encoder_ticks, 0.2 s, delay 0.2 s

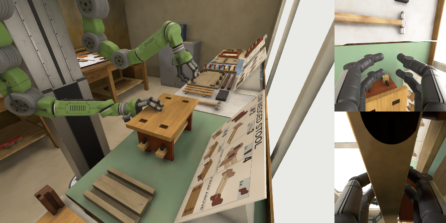R joints -41 -16 8 89 58 28 108, 518 57 152, 94 33 3, 3 -1 -100, 11, tips 18 -12 146, 18 15 147, -18 14 146, -18 -13 146. L joints 16 -14 61 75 138 121 -58, 548 335 208, 39 11 -92, 92 -2 39, 25, tips 18 20 147, 18 -21 146, -18 -19 147, -18 20 146. Torso joints 775. Base. Camera 825 -411 485, -43 74 -52, 88 48 -4
1584,1866,2142,3060,2709,2364,3281,11,18,-12,146,18,15,147,-18,14,146,-18,-13,146,2233,1884,2743,2901,3623,3424,1390,25,18,20,147,18,-21,146,-18,-19,147,-18,20,146,775,0,0,2048

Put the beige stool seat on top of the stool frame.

1582,1885,2116,3041,2648,2381,3336,1,18,20,127,18,-31,115,-18,-29,116,-18,29,116,2233,1883,2744,2902,3623,3425,1390,25,18,21,146,18,-20,146,-18,-19,146,-18,20,146,776,0,0,2048
